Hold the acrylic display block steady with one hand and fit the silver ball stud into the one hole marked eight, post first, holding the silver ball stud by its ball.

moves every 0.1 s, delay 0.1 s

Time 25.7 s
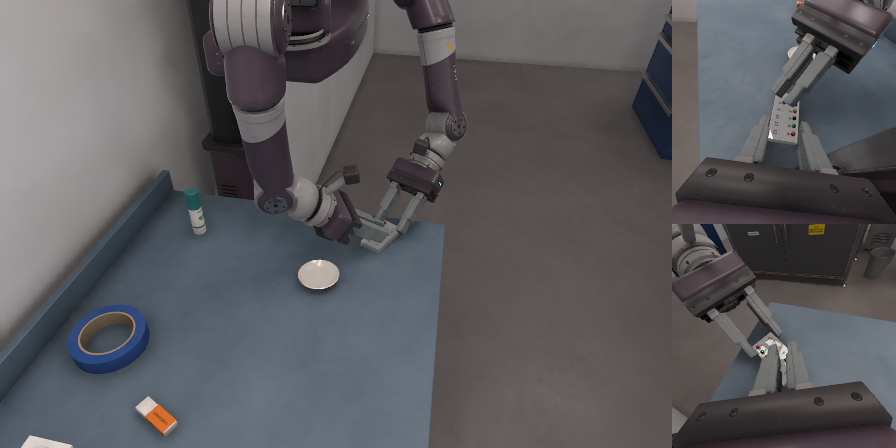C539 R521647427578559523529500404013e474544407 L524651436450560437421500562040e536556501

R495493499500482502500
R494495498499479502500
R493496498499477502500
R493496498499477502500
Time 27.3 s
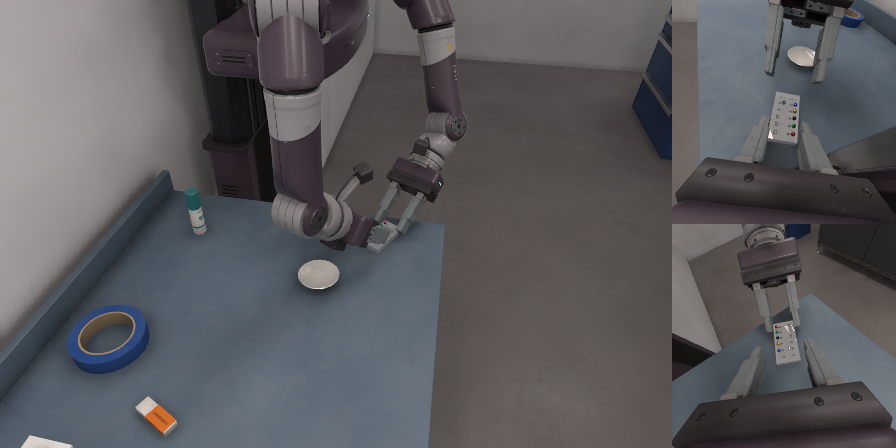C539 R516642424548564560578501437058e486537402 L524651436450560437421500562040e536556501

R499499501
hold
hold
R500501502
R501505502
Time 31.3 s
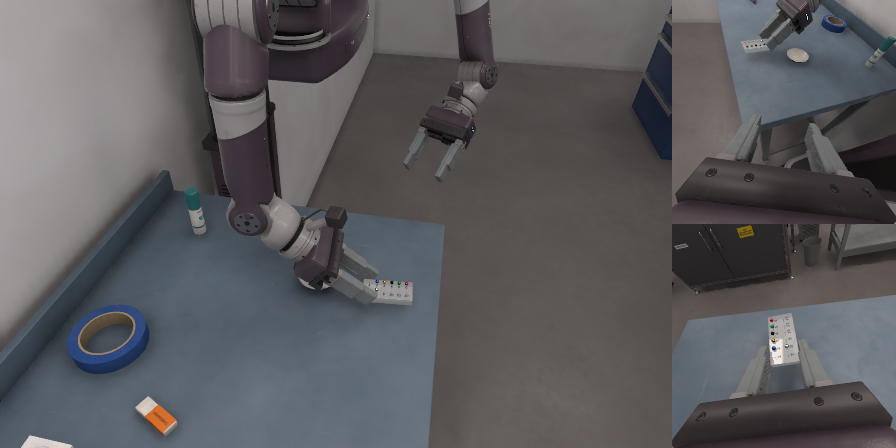C539 R515645388576564489485501401039e471540405 L541634457450560438422500562063e550536514

R494500468500528500500
R493501468499527501500
R492501468499527501500
R492500468499528500500
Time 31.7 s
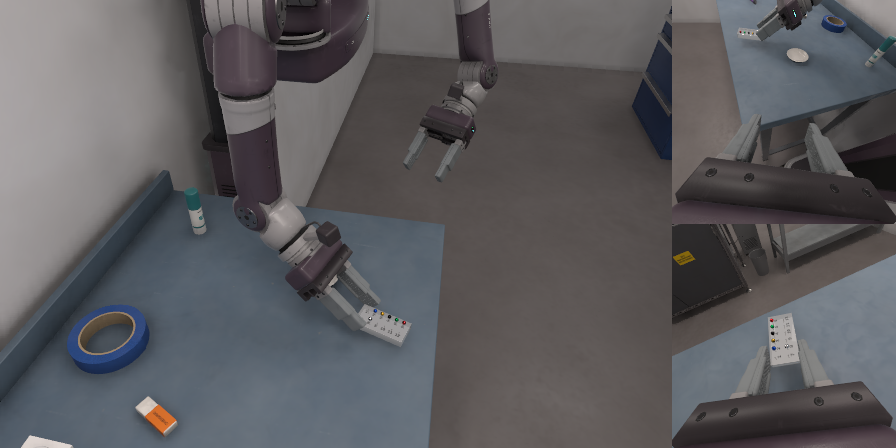C539 R512646374566564460448501415039e473540406 L541634457450560438422500562063e550536514

R492500470499527500500
R493501475500524501500
R494501479500519501500
R495504485499513501500
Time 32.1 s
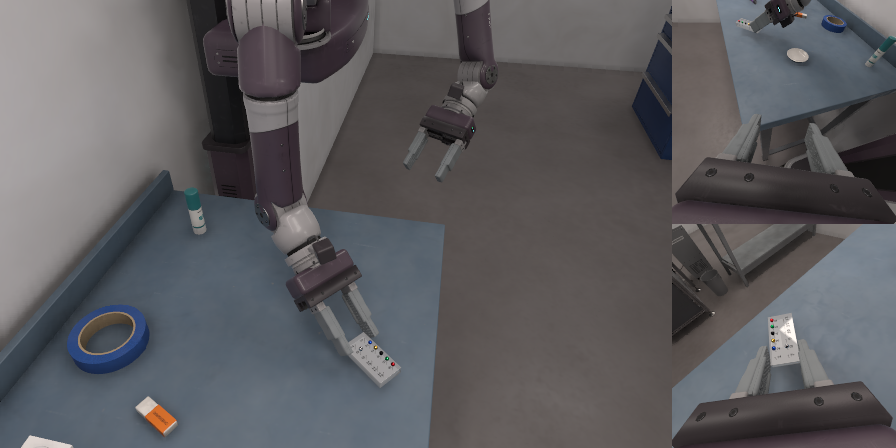C539 R509647362547564440421501439039e479541407 L541634457450560438422500562063e550536514

R496508489499508501500
R498510493
R499508495
R499504498
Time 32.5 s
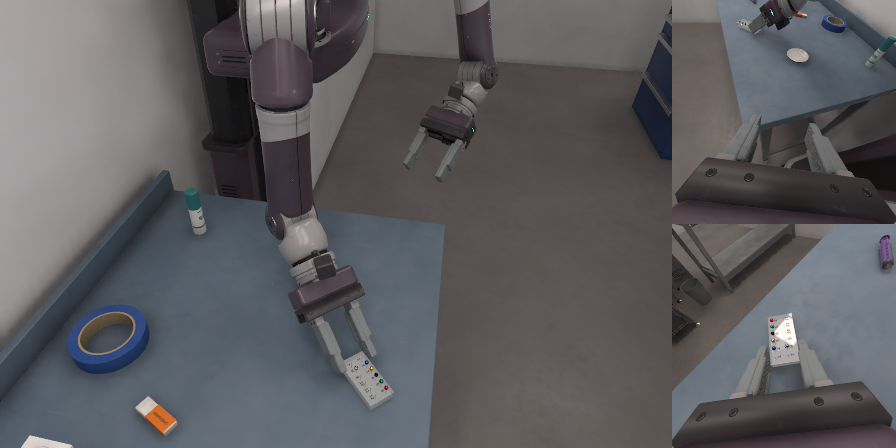C539 R507650357540564435415500447039e482544407 L541634457450560438422500562063e550536514

hold
hold
hold
R500500502501500500531
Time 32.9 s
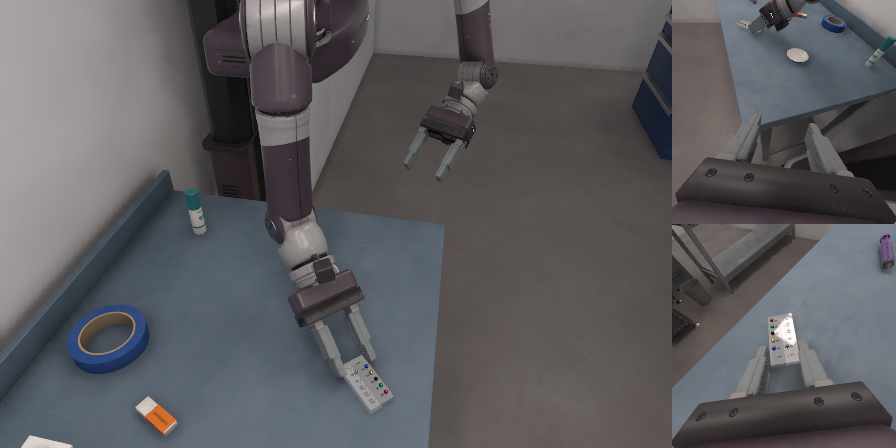C539 R507651356541564434415500447039e482546407 L541634457450560438422500562063e550536514

hold
hold
hold
hold
hold
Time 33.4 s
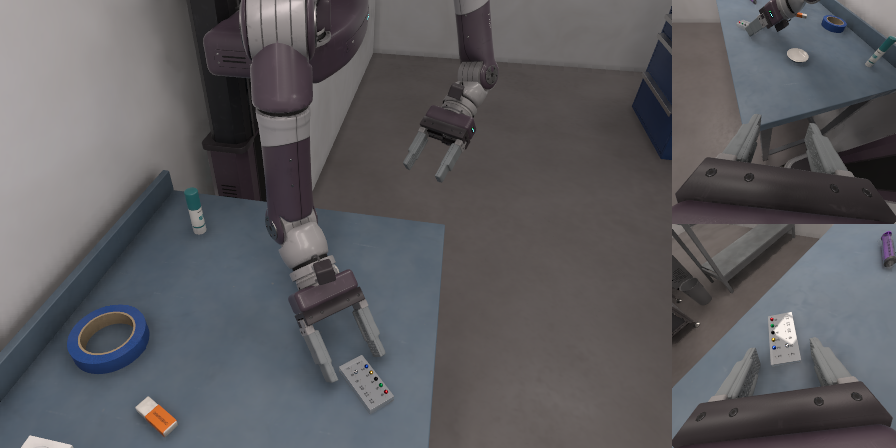C539 R507651356541564435415500447070e483546406 L541634457450560438422500562063e550536514

R499498501
R498493503
R496486506
R493475511
R490467516e493470522
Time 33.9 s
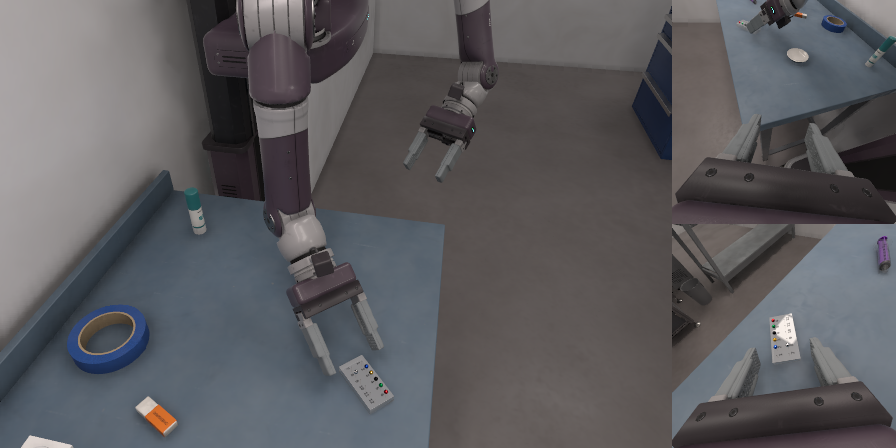C539 R506648358540564435415500447070e482543407 L541634457450560438422500562063e550536514

R487464521
R487466523e490471528
R490476518500500500500
R493485512
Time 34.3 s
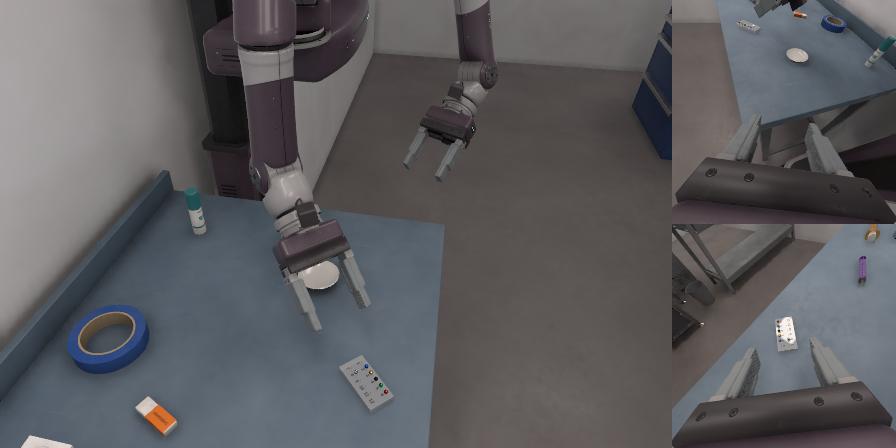C539 R501634366540564435415500448070e478530416 L541634457450560438422500562063e550536514

R497493506
hold
hold
hold
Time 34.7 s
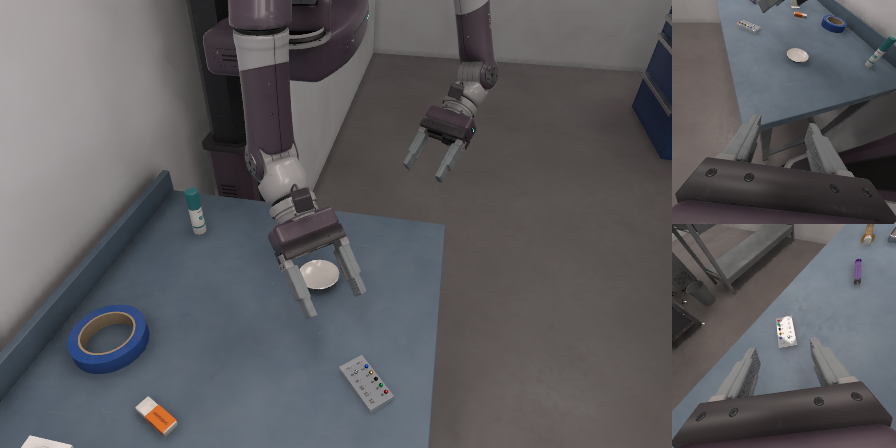C539 R500631368540564435415500448070e477526419 L541634457450560438422500562063e550536514

hold
hold
hold
hold
hold
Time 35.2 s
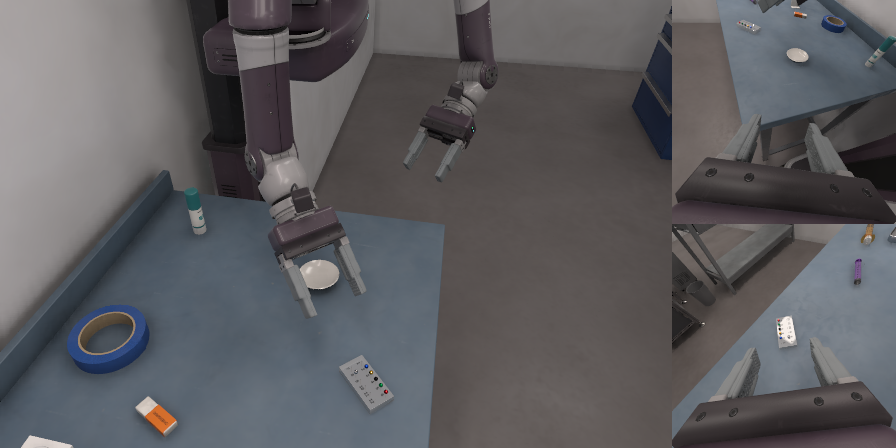C539 R500631368540564435415500448070e477526419 L541634457450560438422500562063e550536514

hold
hold
hold
hold
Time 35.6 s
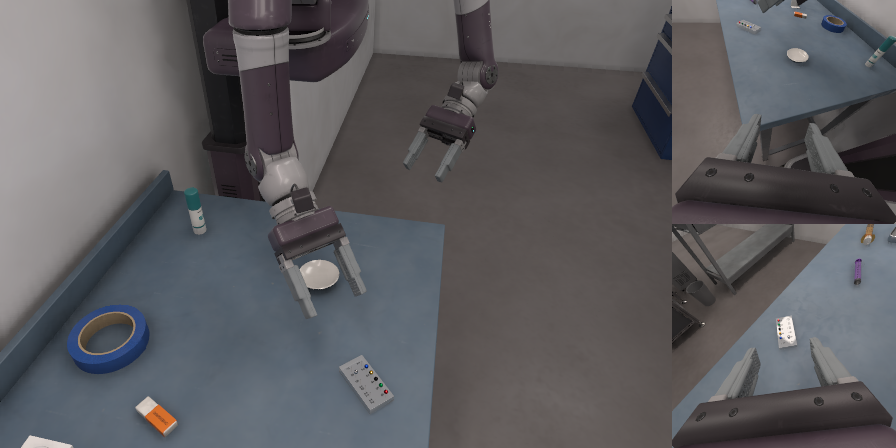C539 R500631368540564435415500448070e477526419 L541634457450560438422500562063e550536514

done
